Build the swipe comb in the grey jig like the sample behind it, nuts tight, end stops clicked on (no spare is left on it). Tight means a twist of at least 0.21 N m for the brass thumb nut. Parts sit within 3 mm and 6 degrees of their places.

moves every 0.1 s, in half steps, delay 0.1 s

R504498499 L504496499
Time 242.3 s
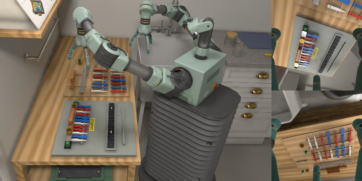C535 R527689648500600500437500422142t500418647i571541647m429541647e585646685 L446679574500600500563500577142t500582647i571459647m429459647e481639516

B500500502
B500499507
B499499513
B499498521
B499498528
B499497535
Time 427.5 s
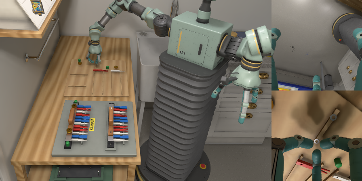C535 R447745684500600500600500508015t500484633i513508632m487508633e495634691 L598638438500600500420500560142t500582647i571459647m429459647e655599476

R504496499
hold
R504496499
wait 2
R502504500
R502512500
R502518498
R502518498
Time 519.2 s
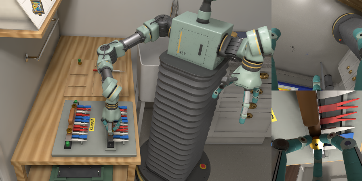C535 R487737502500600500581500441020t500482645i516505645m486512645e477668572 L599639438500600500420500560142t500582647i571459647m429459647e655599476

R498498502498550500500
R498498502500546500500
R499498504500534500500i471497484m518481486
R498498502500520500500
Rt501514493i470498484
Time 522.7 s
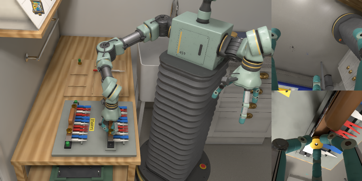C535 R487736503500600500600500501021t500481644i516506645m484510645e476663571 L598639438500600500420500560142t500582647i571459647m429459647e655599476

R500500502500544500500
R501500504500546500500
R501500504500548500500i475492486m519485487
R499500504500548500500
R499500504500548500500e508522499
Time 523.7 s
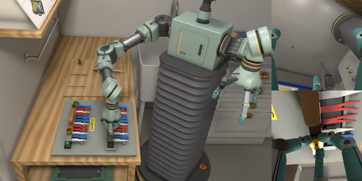C535 R487737503500600500583500444020t500482644i517501644m488514645e477668572 L599639438500600500420500560142t500582647i571459647m429459647e655599476

R498498502498530500500i473501487m514477487
R498498502500522500500
R498498502500520500500i472502487m514476487
R498498502500518500500
R498498502500518500500i472503487m513475487
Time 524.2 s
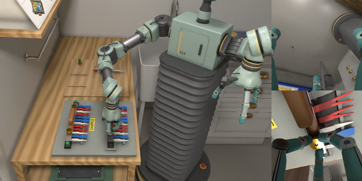C535 R487737503500600500571500430020t500482644i517501644m487513645e477669572 L599639438500600500420500560142t500582647i571459647m429459647e655599476

R498498502500518500500
R498498502500518500500i472503487m514475486
R498498502500518500500
R498498502500518500500i471504487m513474486
R499498504500516500500
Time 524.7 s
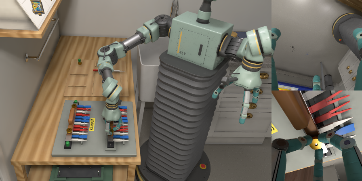C535 R488736502500600500563500422020t500482644i517502645m487513645e477670572 L599639438500600500420500560142t500582647i571459647m429459647e655599476

R496498503500516500500
R496498503
Rt501515492i472504487m515474485
hold
hold
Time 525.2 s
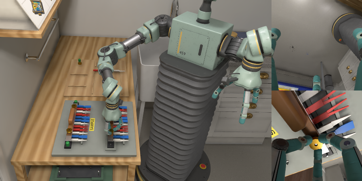C535 R488736503500600500557500418020t500482644i516503645m485512645e477670572 L599639438500600500420500560142t500582647i571459647m429459647e655599476

R500498502500500500500
hold
Rt501515492i473505487m515474485
R498498502
hold
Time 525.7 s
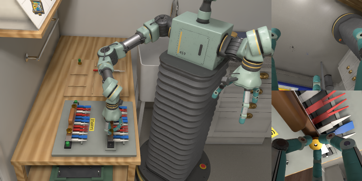C535 R488736503500600500558500418020t500482644i515504645m484511645e477670572 L598639438500600500420500560142t500582647i571459647m429459647e655599476

Rt500508497i486502495m510487494
Rt500499500i500499500m501500500
R497486505t500498500i501501500m499501500
R497466507t500497500i502502500m498501500
R493446519500496500500t500497500i502503500m497501500
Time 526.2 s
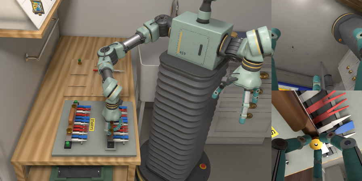C535 R488736503500600500558500418024t500479645i517504645m483513646e477670572 L599639438500600500420500560142t500582647i571459647m429459647e655599476

R486436541500490500500t500499500
R477446573500478500500t500498500i505505500m497500500
R464464605500466500500t500497501i504506501m497500500
R454482629500456500500t500497502i504506501m497500501
R448492642500450500500t500497502
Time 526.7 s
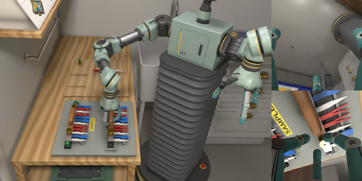C535 R484727513500600500566500425033t500476645i522510646m479513646e471665580 L599639438500600500420500560142t500582647i571459647m429459647e655599476

R447498646500446498500
R447500648502446498500m499500500
R447500648502446500500
R447502648502446500500
R447504648500446500500i500501500
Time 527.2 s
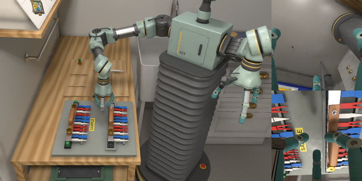C535 R473727540500600500588500452037t500473647i523513646m477513647e462661607 L598639438500600500420500560142t500582647i571459647m429459647e655599476

R449506646500446500500
R447508646500446500500
R449508646500446500500
R447510646500446500500
R449510646500446500500
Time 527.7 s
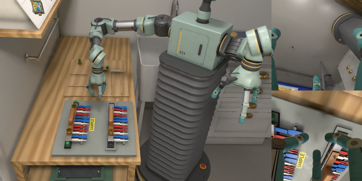C535 R463728568500600500599500486038t500473647i523513646m477513647e461655635 L598638438500600500420500560142t500582647i571459647m429459647e655599476

R449510646500446500500
R449510646500446500500
R447510646500446500500
R447510646500446502500
R447510646500446502500
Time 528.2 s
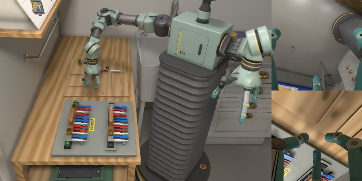C535 R453731595501600500598500521038t500473647i523514646m477513647e468649658 L598638438500600500420500560142t500582647i571459647m429459647e655599476

R449510646500446502500
R449510646500446500500
R449510646500446500500
R449510646500446500500
R447510646500444502500e533478543
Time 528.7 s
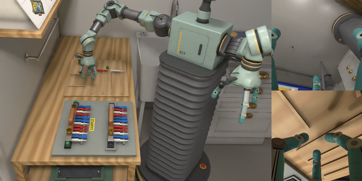C535 R443734623501600500584500554038t500473647i523514646m477513647e477642674 L598638438500600500420500560142t500582647i571459647m429459647e655599476

R447508646500444502500e530488538
R447510646500444502500e525492528
R449510646500446502500
R449510646500446502500
R449510646500446502500
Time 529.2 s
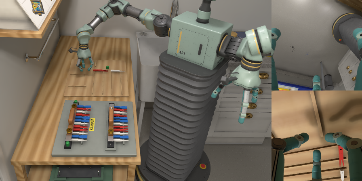C535 R433736651500600499560500580038t500473647i523514646m477513647e483638681 L598638438500600500420500560142t500582647i571459647m429459647e655599476

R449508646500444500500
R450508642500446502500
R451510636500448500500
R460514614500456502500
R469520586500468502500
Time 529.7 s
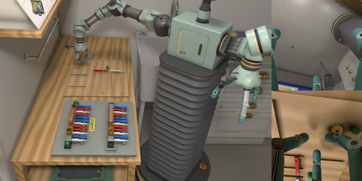C535 R423739678501600499530501595038t500473647i523514646m477513647e482640680 L598638438500600500420500560142t500582647i571459647m429459647e655599476

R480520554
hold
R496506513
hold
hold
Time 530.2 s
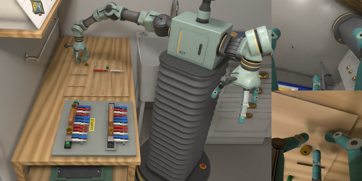C535 R419742687500600499520501598038t500473647i523514646m477513647e478645674 L598639438500600500420500560142t500582647i571459647m429459647e655599476

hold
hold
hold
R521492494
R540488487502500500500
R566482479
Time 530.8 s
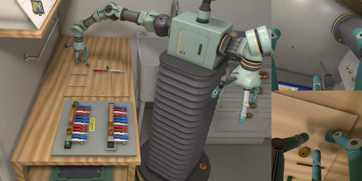C535 R420742687500600499520501598038t500473647i523514646m477513647e478645674 L598638438500600500420500560142t500582647i571459647m429459647e655599476

R577480475e555454562
R569490477500498502500
R552502481
R531508489
hold
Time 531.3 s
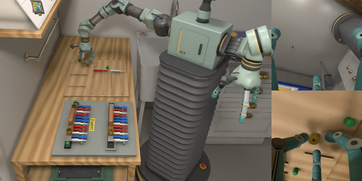C535 R431741683500600500519500598038t500473647i523514646m477513647e486637684 L598638438500600500420500560142t500582647i571459647m429459647e655599476

hold
hold
hold
hold
hold
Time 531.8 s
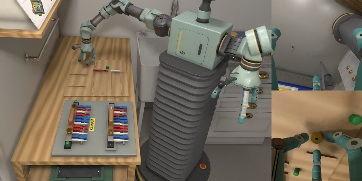C535 R433742682500600500519500598038t500473647i523514646m477513647e487637685 L598638438500600500420500560142t500582647i571459647m429459647e655599476

hold
R504496497
hold
hold
hold
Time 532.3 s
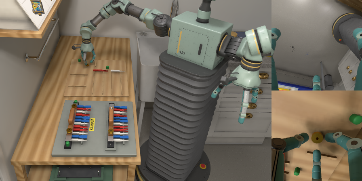C535 R433742682500600500519500598038t500473647i523514646m477513647e487637685 L598638438500600500420500560142t500582647i571459647m429459647e655599476

R502510502
R501522504
R501528504
R501526504
R502518502
R502510500
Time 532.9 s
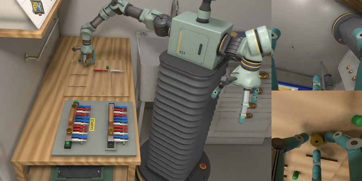C535 R433746682500600500519500598038t500473647i523514646m477513647e485639683 L598638438500600500420500560142t500582647i571459647m429459647e655599476

R504504499
hold
hold
hold
Rt500505500i497498500m504498500
Ri496498500m505497500
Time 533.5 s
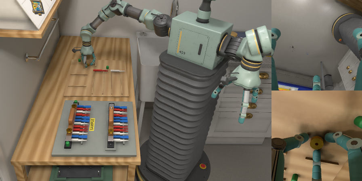C535 R433747682500600500519500598037t500474647i523513646m477513647e485640683 L598638438500600500420500560142t500582647i571459647m429459647e655599476

Rt500506500
Rt500505500i496498500m505497500
Rt500505500i496498500m505497500
Rt500501500m505497500
Rt500502499i500499500m502499499
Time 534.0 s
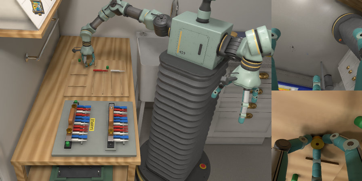C535 R433747682500600500519500598024t500481647i518511647m483510647e485640683 L598638438500600500420500560142t500582647i571459647m429459647e655599476

Rt500505498i496497498m506496497
Rt500509496i492495496m509494495
Ri491496496
Rt500506498i493497497m507496497
Rt500504498i494497497m506496497
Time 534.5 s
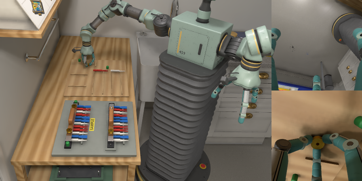C535 R433747682500600500519500598022t500482646i518510646m484509647e485640683 L598638438500600500420500560142t500582647i571459647m429459647e655599476

hold
hold
R505480493i495497498m506497497
R509464482500498500500
R519454456500488500500
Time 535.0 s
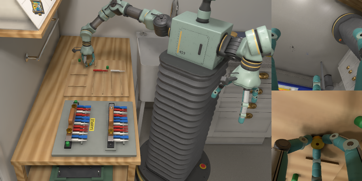C535 R433747682500600500519500598022t500482646i518510646m484509647e485640683 L598638438500600500420500560142t500582647i571459647m429459647e655599476

R531458430500474500500
R541468402500462500500
R548476385500454500500
R550480374500450500500e500490498
R552482372500448500500
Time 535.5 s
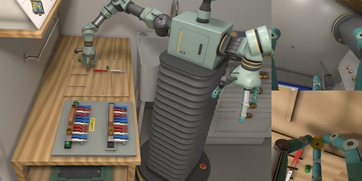C535 R439740666500600500500500600022t500482646i518510646m484510647e488634685 L598638438500600500420500560142t500582647i571459647m429459647e655599476

R552484372500448500500
R552484372500448500500
R554484372500448500500
R554484372500448500500
R554484370498448500500
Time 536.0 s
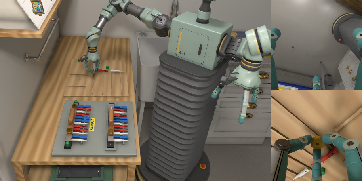C535 R449738642500600501466499594022t500482646i518510646m484510647e486634683 L598638438500600500420500560142t500582647i571459647m429459647e655599476

R554484372498448500500
R554486372498448500500
R554486372500448500500
R554486372500448500500
R554484372500448500500
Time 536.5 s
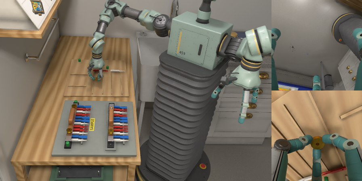C535 R458736617500600500436499577022t500482646i518510646m484510647e479639676 L598638438500600500420500560142t500582647i571459647m429459647e655599476

R552484372500448500500
R552484372500448500500
R552484372500448500500e451552397
R554484372498448500500e454546390
R554484372498448500500e458544379
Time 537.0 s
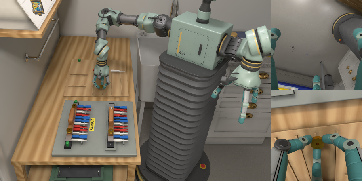C535 R468733593500600501414500551022t500482646i518510646m484510647e470650661 L598638438500600500420500560142t500582647i571459647m429459647e655599476

R552484372500446500500
R554484372500448500500
R552484374500448500500
R551484378500450500500
R547486389500454500500
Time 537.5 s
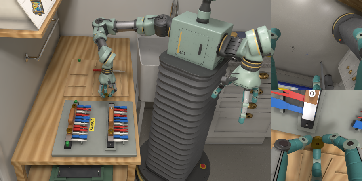C535 R477731568500600500402500519022t500482646i518510646m484510647e463658638 L598639438500600500420500560142t500582647i571459647m429459647e655599476

R540488408500462500500
R531490432498472500500
R520492458498482500500
hold
Ri494497497
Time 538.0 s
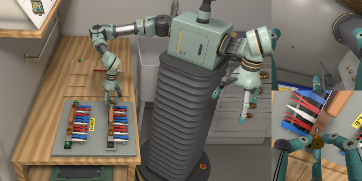C535 R484729553500600500400500497022t500482646i518510646m484510647e461660619 L598639438500600500420500560142t500582647i571459647m429459647e655599476

hold
hold
hold
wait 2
R501500504
hold
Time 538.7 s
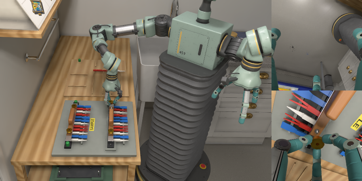C535 R484729552500600500400500496022t500482646i518510646m484510647e461660618 L598639438500600500420500560142t500582647i571459647m429459647e655599476

hold
R500498502
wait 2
R507504495502500502500
R511512490
R513516490
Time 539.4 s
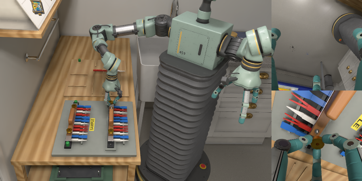C535 R484730552500600500400500496022t500482646i518510646m484510647e461660618 L598639438500600500420500560142t500582647i571459647m429459647e655599476

R507518493
R504514497
R502510502
R502508502500500500500
R500506502
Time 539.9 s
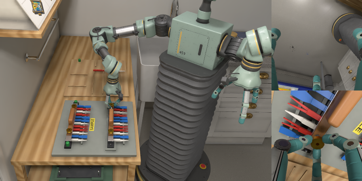C535 R485733551499600501400499496022t500482646i518510646m484510647e462662616 L598639438500600500420500560142t500582647i571459647m429459647e655599476

R500506502
R500504502
hold
hold
hold
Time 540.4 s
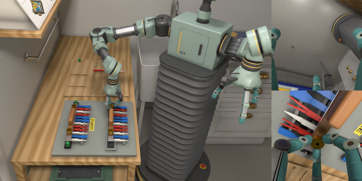C535 R485735551499600501400499496022t500482646i518510646m484510647e462663615 L598639438500600500420500560142t500582647i571459647m429459647e655599476

hold
R500500502
R500504502
R500506502
R502506502500504500500
R502504502500528500500
R502500502498556498500
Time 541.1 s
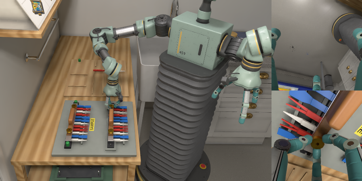C535 R485736551499600501400499497022t500482646i518510646m484509646e462663615 L598639438500600500420500560142t500582647i571459647m429459647e655599476

R502500502498580498500i492497497m506496497
R500500502498592498500t501505499i491496497m507495497
R502500502500596500500t501506498i490496496m507494496
R502500502500596500500
R502500502500598500500
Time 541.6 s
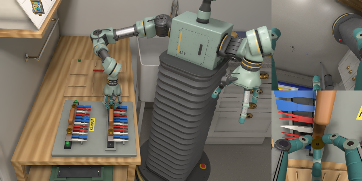C535 R485736551500600500409500541022t500482647i518510646m484509646e463666617 L598639438500600500420500560142t500582647i571459647m429459647e655599476

R502500502500592500500t501506498
R502500502500570500500
hold
hold
hold
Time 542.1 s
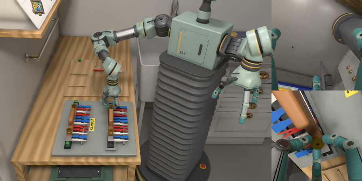C535 R485736550500600500441500581022t500482647i518510646m484509646e464670617 L598639438500600500420500560142t500582647i571459647m429459647e655599476

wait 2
Rt501505498i493497497m506497498
Rt500502499i498499499m502499499
Rt500499500i501500500m499500500
Rt500498500i502501500m498501500
Rt500497500i502501500m497501500
Rm498501500
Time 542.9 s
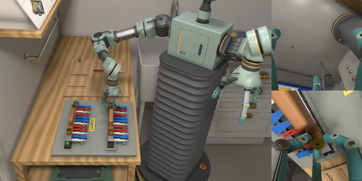C535 R485736550500600500444500583026t500480647i520511646m483510646e464670617 L598639438500600500420500560142t500582647i571459647m429459647e655599476

R500496502
R500488502t500498500i499500500
R500478502
R500470502m499501500
R500468502500494500500t500505500i498499501m503498500
